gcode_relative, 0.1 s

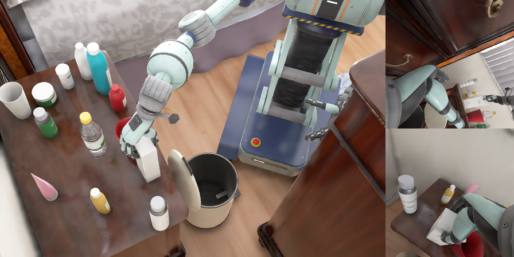R 751 -413 901, -2 20 -98, 74 -66 -15, 45, tips 15 16 124, 21 76 126, 4 77 125, -13 76 122. L 448 36 825, 34 -94 7, -92 -31 26, 96, tips 15 12 123, 21 -106 124, 4 -106 125, -13 -107 122. Camera 1222 -145 2029, -45 -12 -88, -30 95 2

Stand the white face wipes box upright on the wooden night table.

T1 G91 G1 X-0.7 Y0.8 Z-0.4 A0.0 B0.0 C0.0 S30.0
